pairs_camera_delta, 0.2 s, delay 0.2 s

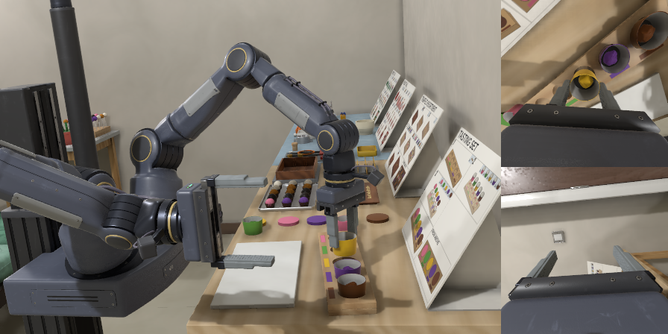R 17 81 801, 96 -2 -30, 9 97 22, 110. L 203 154 1203, 9 97 23, -73 22 -65, 54. Base. Camera 520, -9 -97 -22

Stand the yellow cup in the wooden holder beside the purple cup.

R: position x=+0 y=+0 z=+0 | L: position x=-2 y=+8 z=+5 rotation rx=-0.1 ry=+0.0 rz=+0.0 grip=-4 | base forward=+0 left=+0 turn_left=+0.0
